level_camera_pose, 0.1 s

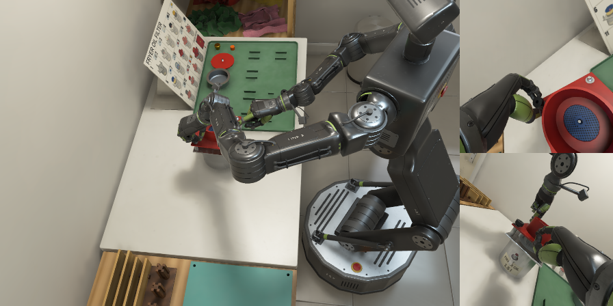R -41 1191 933, -56 82 -11, -81 -57 -13, 0, tips 33 78 94, 29 110 121, 6 40 64, -10 38 58, -22 38 55. L -232 1155 876, 0 100 -1, 99 0 -14, 20, tips 15 -30 124, 23 -65 125, 6 -66 125, -10 -43 56, -22 -41 51. Base. Camera 2087, -8 82 57, 100 9 0
R490798483444582489419443487000t500500500i500500500m500500500r500500500l500500500 L442789469500600499599500486020t500500500i500500500m500500500r500500500l500500500 B500500500

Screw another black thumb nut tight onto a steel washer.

Rt501500500m500499500r500500501 L442790469500600499599500486005t501488497i499506498m500506498
